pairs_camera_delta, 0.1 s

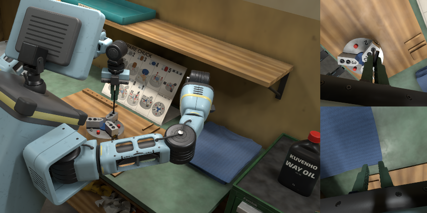R 120 84 1344, -11 86 50, -65 32 -69, 22. L -193 -42 1434, -11 86 50, 99 8 8, 6. Base. Camera 893, 11 -86 -50

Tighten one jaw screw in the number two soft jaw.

R: position x=+0 y=+0 z=+0 | L: position x=-1 y=+1 z=+0 rotation rx=+2.0 ry=-15.4 rz=-9.0 grip=-6 | base forward=+0 left=+0 turn_left=+0.0
